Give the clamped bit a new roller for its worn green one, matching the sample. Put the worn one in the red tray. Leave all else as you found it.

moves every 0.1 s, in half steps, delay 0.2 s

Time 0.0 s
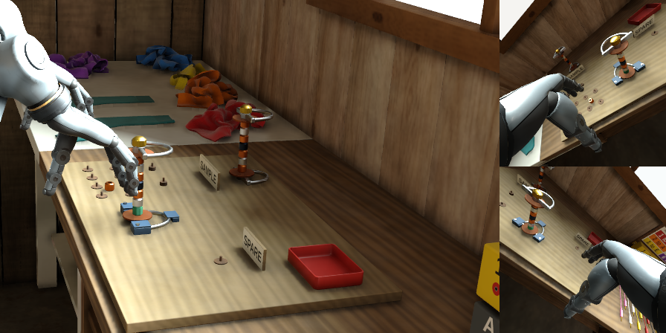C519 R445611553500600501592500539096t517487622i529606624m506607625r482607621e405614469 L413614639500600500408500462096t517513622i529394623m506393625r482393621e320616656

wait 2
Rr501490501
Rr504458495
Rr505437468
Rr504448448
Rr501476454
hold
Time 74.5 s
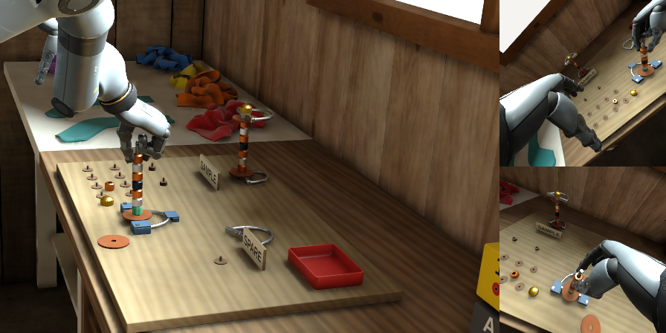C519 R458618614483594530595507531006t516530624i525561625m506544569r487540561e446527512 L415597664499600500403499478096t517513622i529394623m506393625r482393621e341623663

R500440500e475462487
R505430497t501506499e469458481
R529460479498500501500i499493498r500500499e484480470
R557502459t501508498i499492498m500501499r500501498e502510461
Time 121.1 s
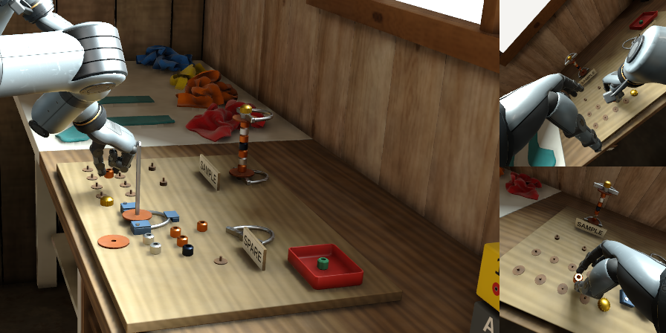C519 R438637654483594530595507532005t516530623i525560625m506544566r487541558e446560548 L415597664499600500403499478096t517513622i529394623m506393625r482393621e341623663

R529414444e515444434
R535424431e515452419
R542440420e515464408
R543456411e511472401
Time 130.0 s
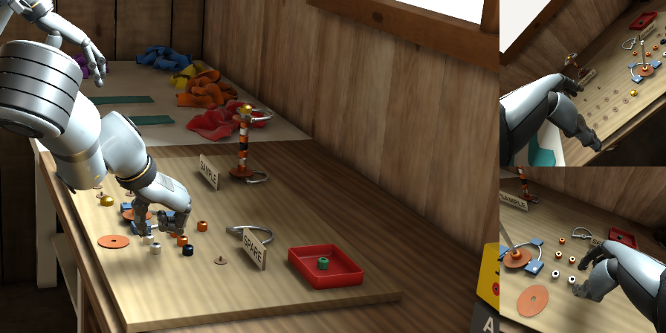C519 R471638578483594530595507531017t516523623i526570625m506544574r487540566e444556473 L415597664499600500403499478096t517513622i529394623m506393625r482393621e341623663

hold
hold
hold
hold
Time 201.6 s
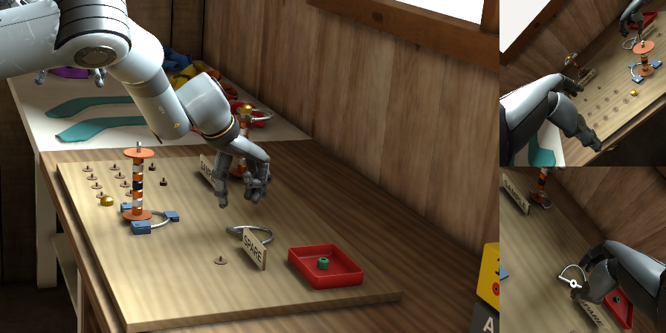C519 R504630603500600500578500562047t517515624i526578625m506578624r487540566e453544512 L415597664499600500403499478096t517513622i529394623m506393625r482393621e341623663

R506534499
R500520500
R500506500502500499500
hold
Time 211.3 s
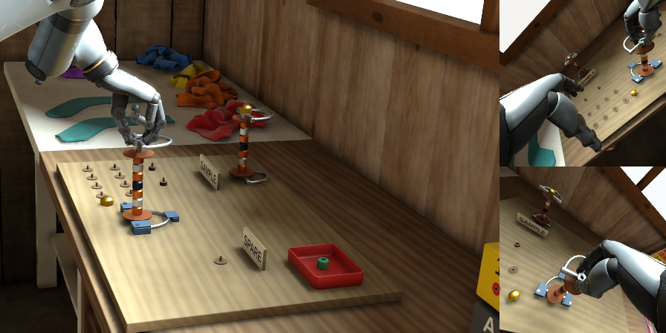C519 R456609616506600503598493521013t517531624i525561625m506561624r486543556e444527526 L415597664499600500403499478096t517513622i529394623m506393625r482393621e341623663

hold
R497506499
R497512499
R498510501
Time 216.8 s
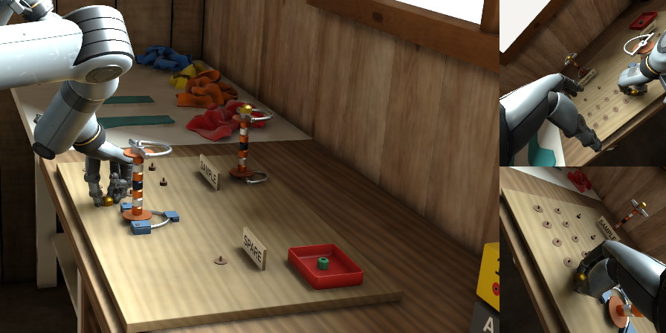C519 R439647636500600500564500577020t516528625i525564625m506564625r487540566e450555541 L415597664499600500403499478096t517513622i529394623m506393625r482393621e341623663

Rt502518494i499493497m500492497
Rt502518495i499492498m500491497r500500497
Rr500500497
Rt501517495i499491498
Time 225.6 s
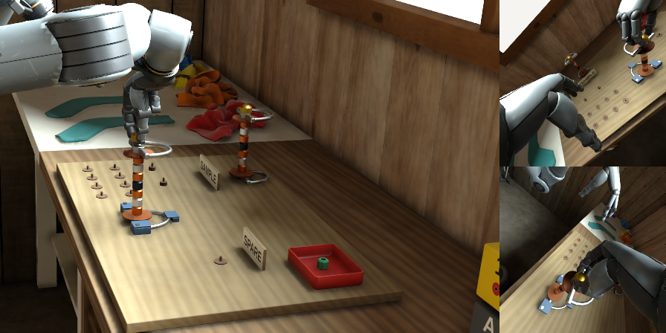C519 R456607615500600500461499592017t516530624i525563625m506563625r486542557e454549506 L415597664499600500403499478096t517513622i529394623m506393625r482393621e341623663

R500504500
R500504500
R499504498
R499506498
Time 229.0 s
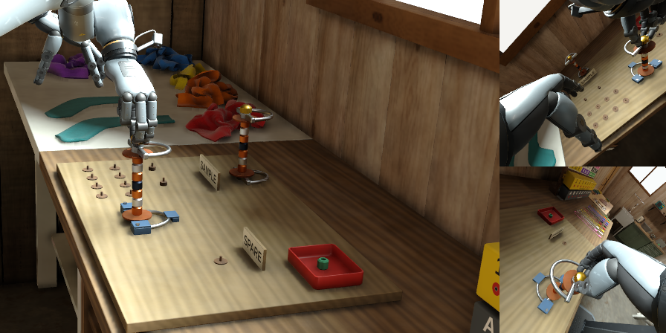C519 R456608616500600500543500410017t516530624i525563624m506563625r486542557e433532554 L414598664499600500403499478096t517513622i529394623m506393625r482393621e341623663

hold
R499496498
Rt503516496m500491496
hold
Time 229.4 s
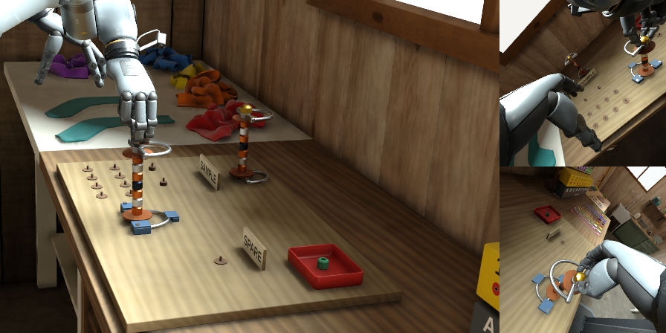C519 R456608616500600500542500409017t516530624i525563625m506563625r486542557e431531555 L415597664499600500403499478096t517513622i529394623m506393625r482393621e341623663

hold
R499498498
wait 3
Rt501510498i500495499m500495498
R500496500t500502500i500499500m500499500e490492504
R500496500500494500500t500499500i500501500m500501500e486484504
R498496501500486500500t500499500i500502500m500502500e487482501
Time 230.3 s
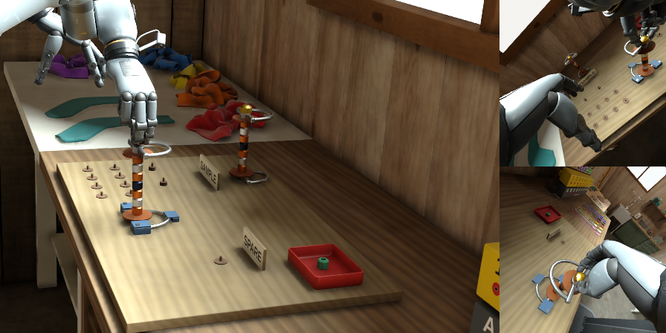C519 R456608616500600500543500410018t516529624i525563625m506563625r486542557e432531555 L415597664499600500403499478096t517513622i529394623m506393625r482393621e341623663

R498498501500474500500t500498499m500502499
R500496500500456500500t500498500i500502500m500502500
R500496500501428502500t500496500i500504500m500504500r500499503
R499496498501406502500t500497500i500504500r500499505
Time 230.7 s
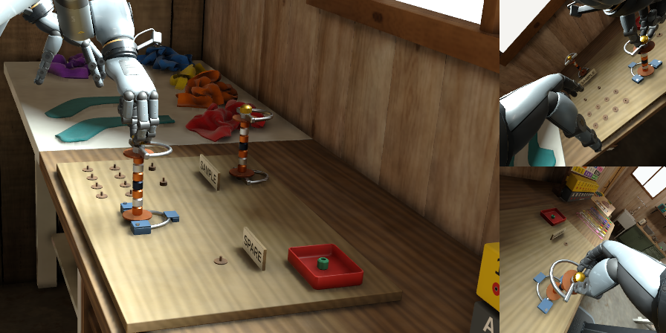C519 R456607616500600500552500415022t516527624i525566625m506565625r486542557e429528554 L415597664499600500403499478096t517513622i529394623m506393625r482393621e341623663

R497496499503396501500i500502500r500499505
R497498499503392501500t501500500r500499506
R498502497501392502500r500499505
R500502496501394502500t500501500e530496405
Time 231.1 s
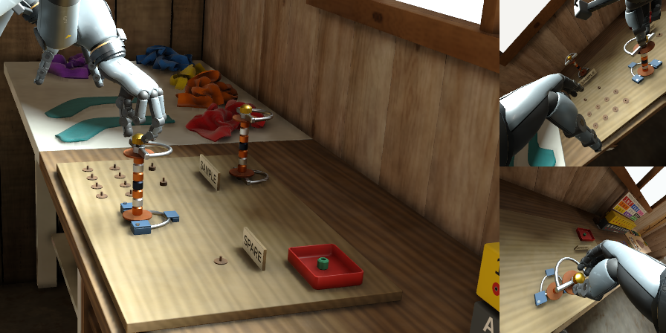C519 R456607616500600500593500463030t516524624i526570625m506569625r487541561e433521542 L415597664499600500403499478096t517513622i529394623m506393625r482393621e341623663

R501502497503392501500
R500502496503392501500r500500501e527518407
R500502496501396502500
R502502496501402502500e512516440
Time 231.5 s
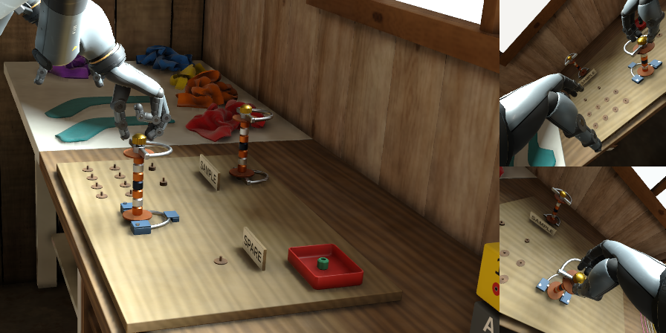C519 R456607616500600499591500542029t517524624i526570625m506569625r487540566e440520522 L415597664499600500403499478096t517513622i529394623m506393625r482393621e341623663

R503502498501414502500
R504500500503428501500m500499499
R503498501503436501500e519532481
R503500501500436500500e540570477
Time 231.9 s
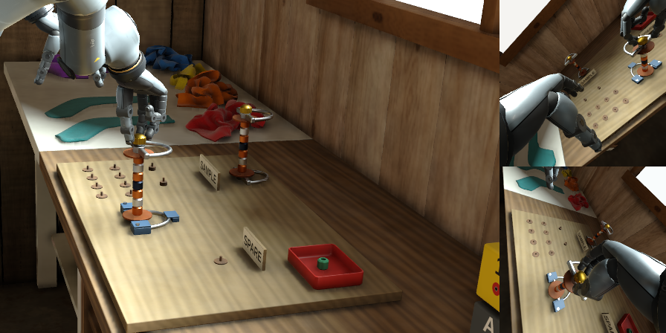C519 R456607615500600499540501592029t516524624i526570625m506569625r487540567e443523509 L415597664499600500403499478096t517513622i529394623m506393625r482393621e341623663

R503502498500430500500e548594482
R505502497500426500500
R503500498500418500500
R501498502500404500500
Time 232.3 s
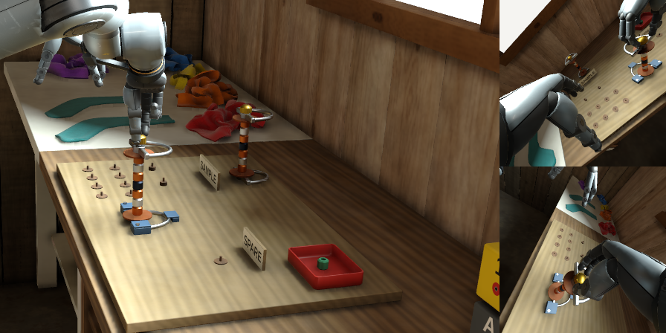C519 R456607615500600500498500600028t516524624i526570625m506568624r487540567e450536505 L414597664499600500403499478096t517513622i529394623m506393625r482393621e341623663

R499500503500394500500e516566575
R502502503500390500500
R502502503500390500500e493538609
R501504502499390498500
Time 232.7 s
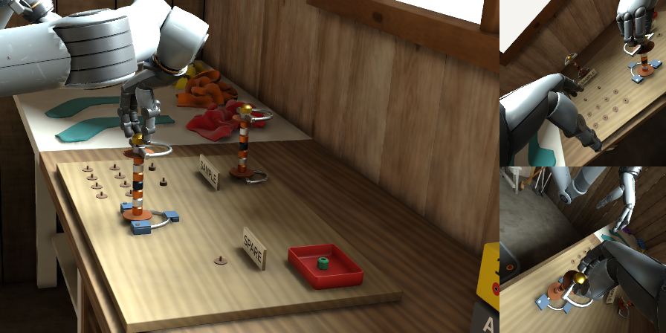C519 R456607615500600500430500571028t516524624i526570625m506568624r487540567e455552514 L415597664499600500403499478096t517513622i529394623m506393625r482393621e341623663

R501504502499402498500e472512605
R499502503496422498500
R500502500496448498500
R502502499498476497500
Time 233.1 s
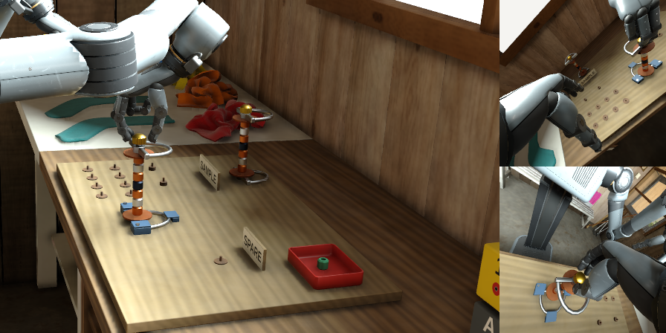C519 R457608615499600502400499501028t516524624i526570625m506568624r487540567e452559536 L415597664499600500403499478096t517513622i529394623m506393625r482393621e341623663

R503500498
hold
hold
R500500500499504498500t500507500i499494500m500496501
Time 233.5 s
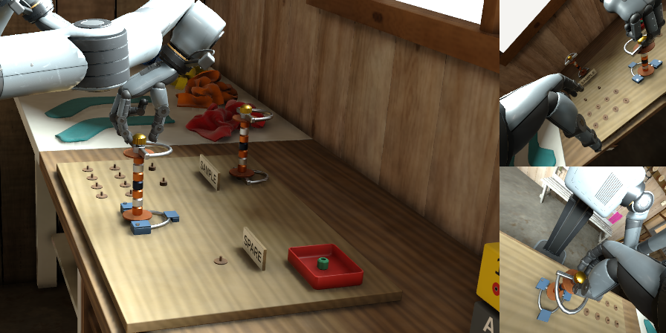C519 R457608615499600501403500477028t516524624i526570625m506568624r487540567e449560543 L415597664499600500403499478096t517513622i529394623m506393625r482393621e341623663

R500500500499506498500
R502500499500510500500t500507499i499493499m500495500
R502500499500516500500t500502499i500497499m500498499
R502500499500532500500t501507498i500495498m500497498r500500499
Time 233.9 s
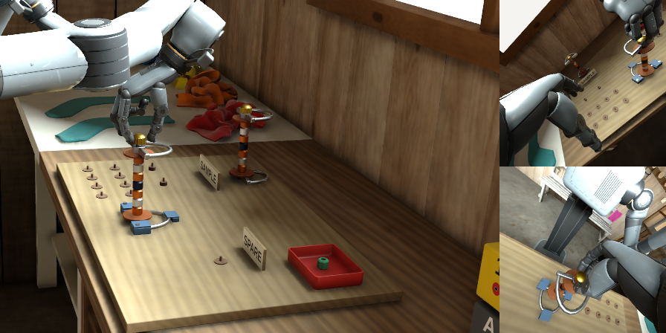C519 R457608615500600500402500479021t516529624i525566625m506566625r487540567e449559543 L415597664499600500403499478096t517513622i529394623m506393625r482393621e341623663

R500500500500550500500t502512497i499494499m500495498r500500497e517490449
R499500498500576500500t502515496i499492498m500493498
R498500497500596500500m500493498r500500497e523480398
R498500497502606499500r500500497
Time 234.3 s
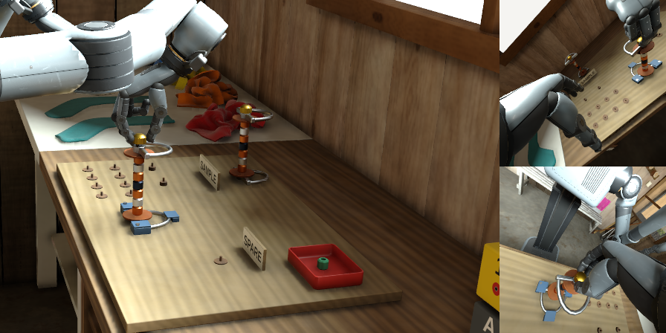C519 R457608615500600500400500503019t516530624i525565625m506566624r487540566e452559536 L415597664499600500403499478096t517513622i529394623m506393625r482393621e341623663

R498500497502608499500r500500497e504458398
R499500498500604500500t503513496r500500497
R497500499500602500500e481430432
R497500499503592501500r500501497e472414459
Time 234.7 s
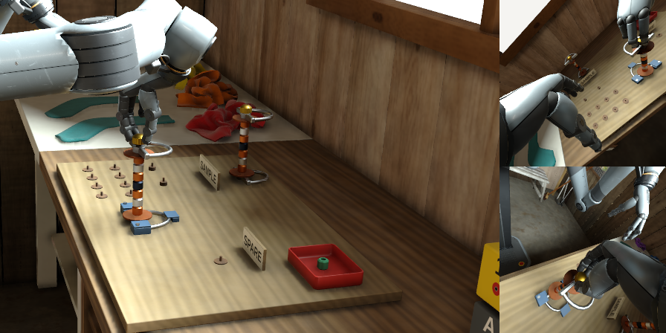C519 R456608615501600499429501570018t515530624i525565625m506565625r487540562e455553515 L415597664499600500403499478096t517513622i529394623m506393625r482393621e341623663

R497500499503578501500e463406486
R496500500500570500500e447390517
R497500499500564500500r500501498e435384539
R497500499499560498500
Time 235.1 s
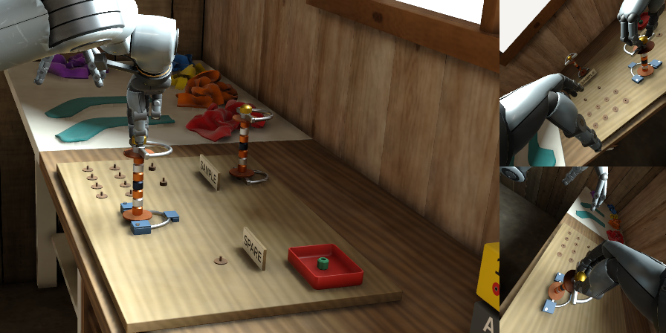C519 R456608615500600500489500599018t516530623i525565625m506565625r487541558e450536506 L415597664499600500403499478096t517513622i529394623m506393625r482393621e341623663

R499500498499558498500
R499500498499560498500
R502500499500574500500e492492524
R503500501500590500500
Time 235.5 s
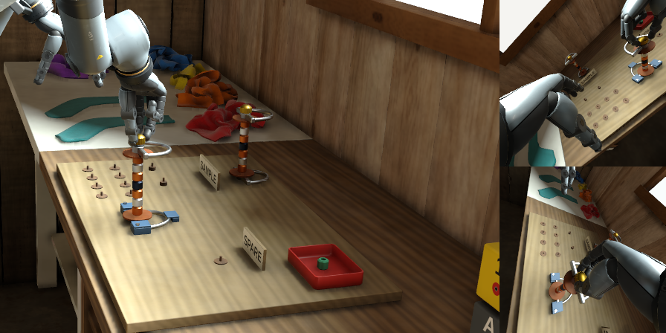C519 R456608615500600500534500594018t516530623i525565625m506565625r487542556e438517513 L414597664499600500403499478096t517513622i529394623m506393625r482393621e341623663

R500498504499600498500e476484567
R499498506499606498500
R499498503497608499500e464490593
R501498502498608501500
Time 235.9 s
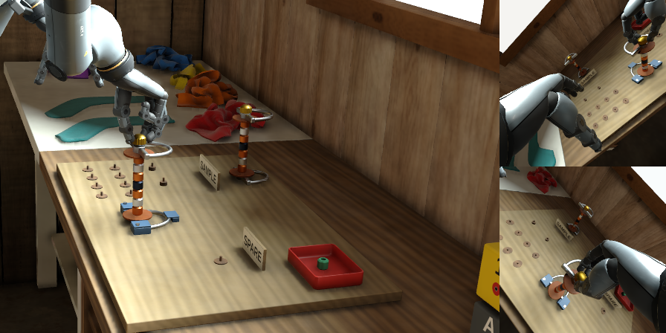C519 R456608615500600500577500563018t516530623i525565625m506565625r487542556e435515522 L415597664499600500403499478096t517513622i529394623m506393625r482393621e341623663

R500498500499608498500e468514591
R500498500499608498500
R500498500498608501500
R500500500498606501500e485546571
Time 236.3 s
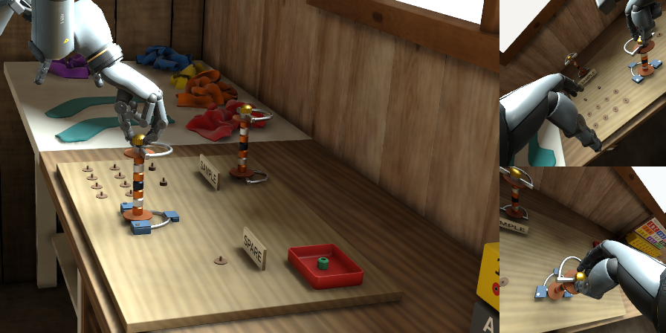C519 R457608616500600501598500479018t516530623i525565625m506565625r487542556e429515541 L415597664499600500403499478096t517513622i529394623m506393625r482393621e341623663

R500500500498588501500
R499500498498566501500
R499500498500538500500
hold
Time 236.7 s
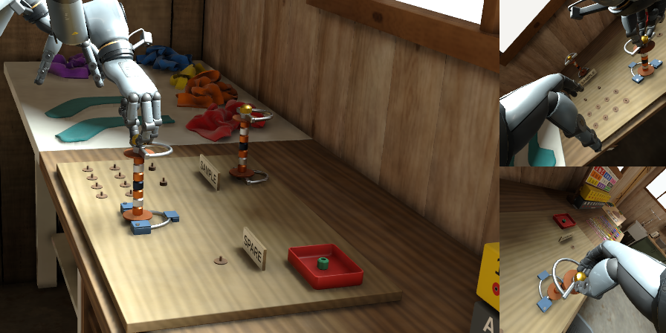C519 R457608616500600500557500418018t516530623i525565625m506565625r487542556e426524555 L415598664499600500403499478096t517513622i529394623m506393625r482393621e341623663

R499498498500502500500
hold
Rt503511497i500494498m500495498r500501500
R499500498500496500500t501504499i500498499m500498499
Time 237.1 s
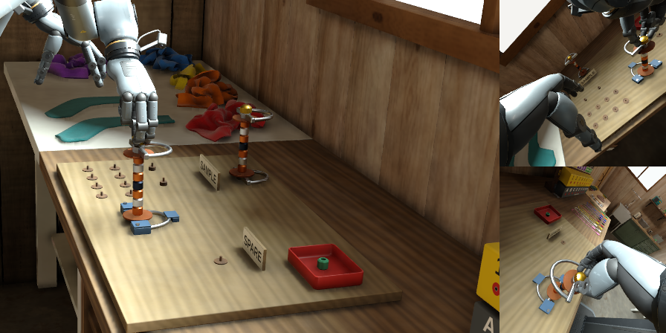C519 R456608616500600500542500409018t516530623i525565625m506565625r487542556e426527558 L415597664499600500403499478096t517513622i529394623m506393625r482393621e341623663

R499498498500490500500t500499500i500501500m500501500r500499500
R500496500500476500500i500501500r500499500
R500496500500460500500t500499500i500502500m500502500
R499496498500432500500t500498500i500502500m500503500e498460463
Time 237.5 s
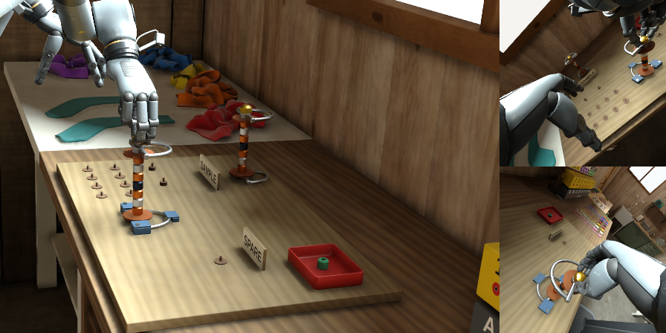C519 R456608616500600500547500412021t516528624i525566625m506566625r487542556e426527557 L415597664499600500403499478096t517513622i529394623m506393625r482393621e341623663

R497494499501406502500t500497500i500503500m500504500
R496494498503394501500m500502500e509452428
R498498497503392501500t500498500r500499504
R498500497501392502500r500499505e524474414
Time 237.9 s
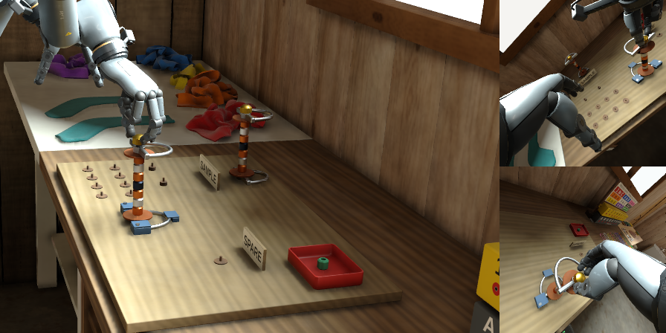C519 R456607616500600500582500442025t516527624i525568625m506569625r487542556e426519549 L415597664499600500403499478096t517513622i529394623m506393625r482393621e341623663

R499500498501392502500r500499505
R499502498503392501500r500499506e535500405
R498502497503392501500r500500505
R500502496501396502500r500500504e530518420
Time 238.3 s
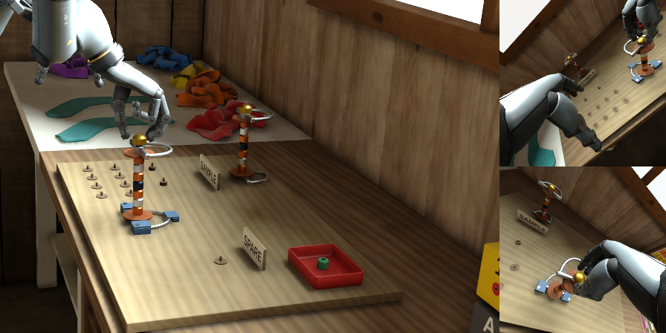C519 R456607616500600499596500530028t516525624i526569625m506569625r487541562e431513531 L415597664499600500403499478096t517513622i529394623m506393625r482393621e341623663

R501502494501400502500
R503502498501414502500e500498474
R503500501503432501500
R502498503503442501500e526530477
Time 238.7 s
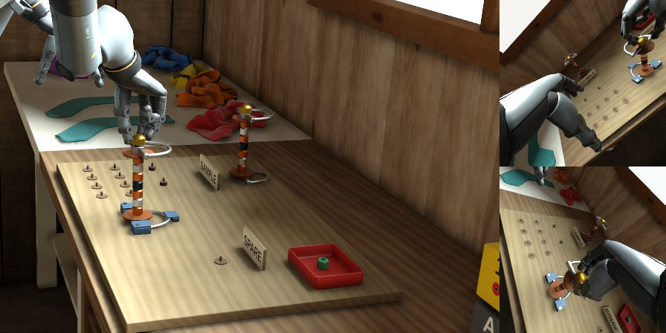C519 R456607615500600499548501587028t516525624i526570625m506570625r487540566e437516515 L415597664499600500403499478096t517513622i529394623m506393625r482393621e341623663

R503498501500446500500m500499500e558576457
R505500497500438500500e570610454
R507502496500430500500e564624467
R505502497500424500500e553628490
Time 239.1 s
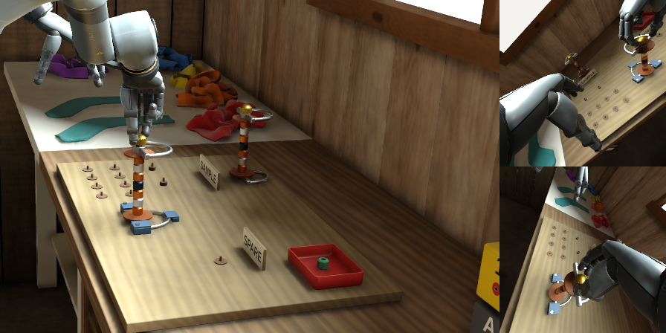C519 R456607615500600499506500600028t516525624i526570625m506569625r487540566e443523510 L414597664499600500403499478096t517513622i529394623m506393625r482393621e341623663

R502498499500412500500e540616522
R501498502500400500500
R502500503500392500500
R502500503500390500500e498542603
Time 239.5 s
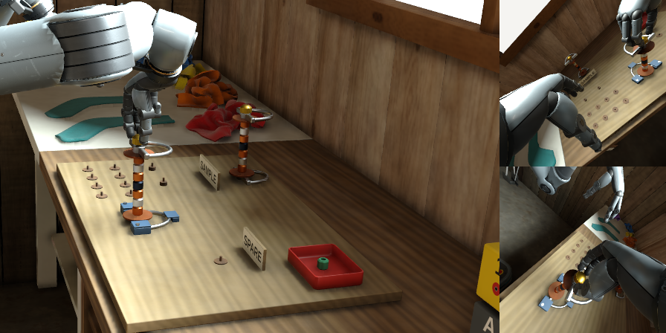C519 R456607614500600500448500585028t516525624i526570625m506569625r487540566e454549507 L415597664499600500403499478096t517513622i529394623m506393625r482393621e341623663

R500502504500390500500
R500502504499392498500e473508614
R500504504499408498500e468494603
R499502503499430498500
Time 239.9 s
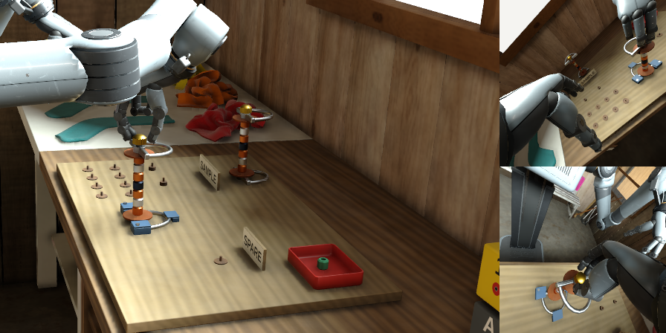C519 R457608615499600501402499520028t516525624i526570625m506569625r487540566e455560527 L415597664499600500403499478096t517513622i529394623m506393625r482393621e341623663

R500500500498460497500
hold
R502500499
hold
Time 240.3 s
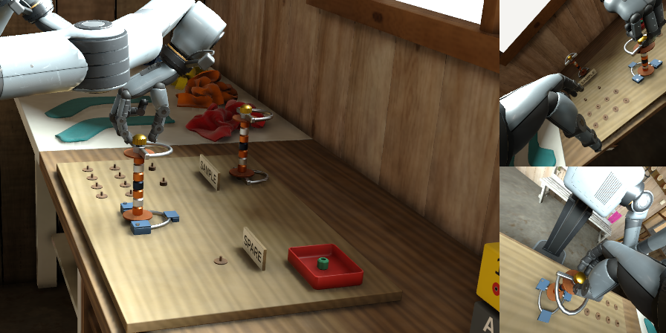C519 R457608615499600500403499477028t516525624i526570625m506569625r487540566e449560543 L415597664499600500403499478096t517513622i529394623m506393625r482393621e341623663

Rt501502500i500497500m500497500
R498500501500502500500t501505500i499495500m500495500
R500500500500506500500i499495500m500495500
R502500499500510500500t500504500i499494500m500494500
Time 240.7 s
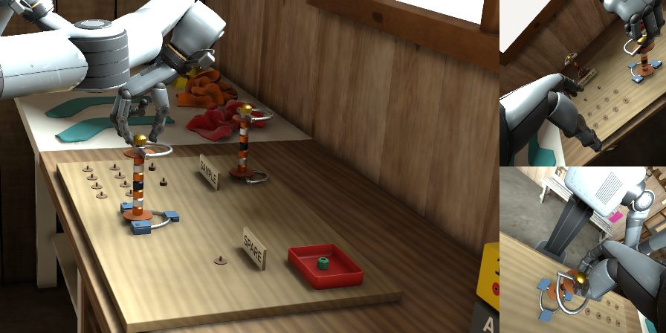C519 R457608615500600500403500478026t517526624i525568625m506567625r487540566e449560543 L415597664499600500403499478096t517513622i529394623m506393625r482393621e341623663

R502500499500514500500t500499500i500499500m500499500
R502500499500530500500t500504499i500497499m500497498
R502500499500548500500t501510497i500495498m500495497r500500497e517492449
R501500497502574499500t502514496i499493498m500493497
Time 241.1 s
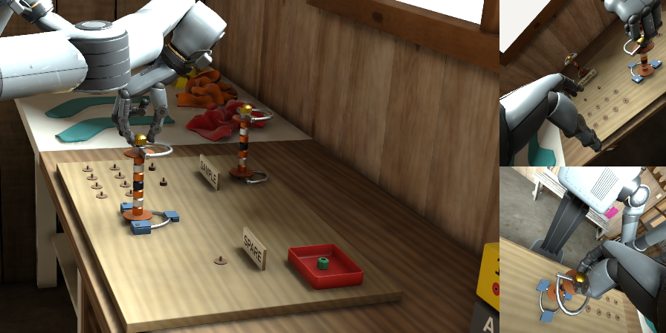C519 R457608615500600500401500484020t517528624i525565625m506565626r487540566e450560542 L414597664499600500403499478096t517513622i529394623m506393625r482393621e341623663

R501500497501596497500r500500497e525482401
R498500497500606500500m500493498r500500497
R496498498501606502500r500500497e505462395
R496500498503606501500r500500497
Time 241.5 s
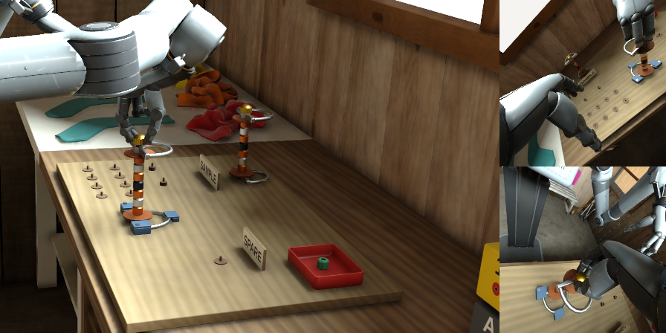C519 R457608615501600499410501544018t517530623i525564625m506564625r487540563e454558526 L415597664499600500403499478096t517513622i529394623m506393625r482393621e341623663

R496500498502604499500r500500497e482430426
R496500498500592500500e472414456
R497500499500578500500m500493497r500501498
R497500499500570500500e466420498
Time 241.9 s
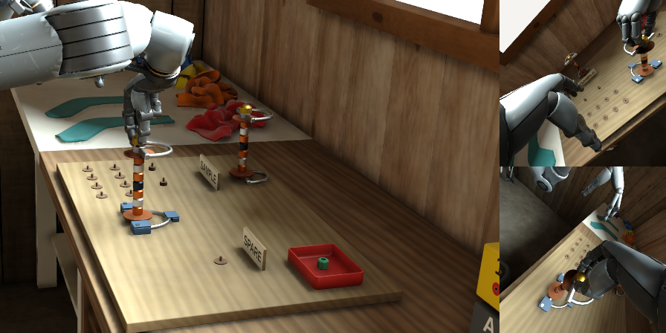C519 R456608615501600499467501594018t517530623i525564625m506564625r487540559e454547508 L415597664499600500403499478096t517513622i529394623m506393625r482393621e341623663

R497500499502568499500
R497500499502568499500r500501499e482464504
R497498499500568500500
R500500500500576500500
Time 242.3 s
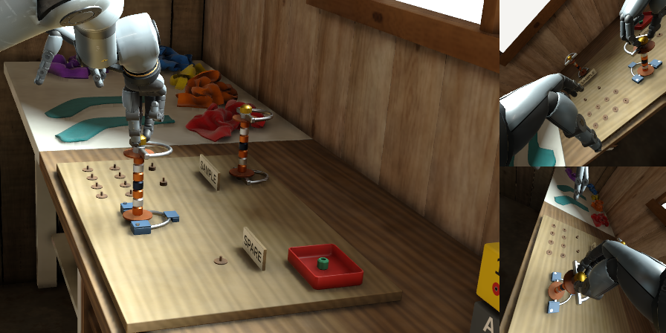C519 R456608615500600499518501598018t517530623i525564625m506564624r487541558e447530506 L415597664499600500403499478096t517513622i529394623m506393625r482393621e341623663

R501500502500592500500
R499498503500602500500
R499498503499606498500e486484580
R499498503499608498500
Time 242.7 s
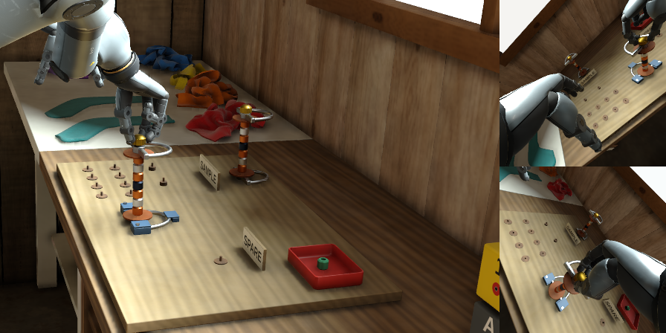C519 R456608615499600500572501569018t517530623i525564625m506564624r487542557e446529510 L415597664499600500403499478096t517513622i529394623m506393625r482393621e341623663

R499498503499608498500e473488600
R499498503497606499500
R498498501497608499500
R500498500498608501500e472520586
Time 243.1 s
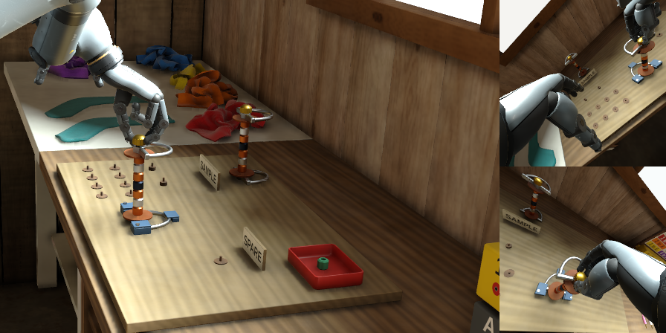C519 R456608616500600501600500496018t517530623i525564625m506564624r487542557e443526529 L415597664499600500403499478096t517513622i529394623m506393625r482393621e341623663

R500498500498608501500
R499500498497596499500e460512572
R499500498497576499500e447492562
R497498499500550500500e458490543
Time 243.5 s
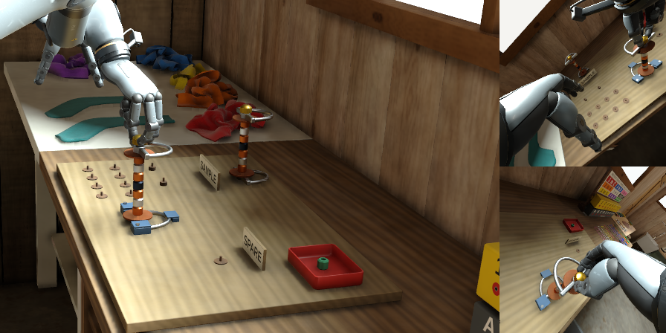C519 R456608616500600500567500426018t517530623i525564625m506564624r487542557e437531547 L415597664499600500403499478096t517513622i529394623m506393625r482393621e341623663

hold
R502500499500504500500
hold
hold
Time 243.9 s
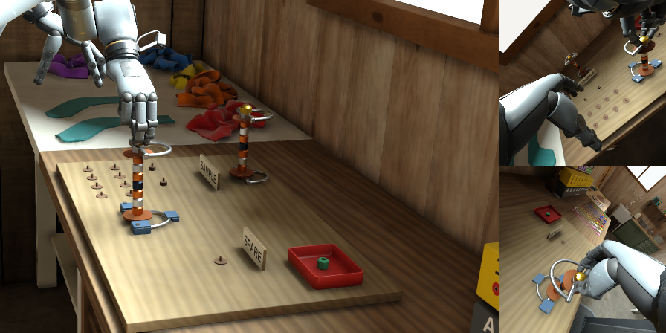C519 R456608616500600500542500409018t517530623i525564625m506564624r487542557e429530556 L415597664499600500403499478096t517513622i529394623m506393625r482393621e341623663

R497498499500496500500t500506499i500497499m500497499
R499498498500490500500t500499500i500499500m500499500
R500498500500476500500i500501500m500501500
R498496501501456502500t500499500i500502500m500502500
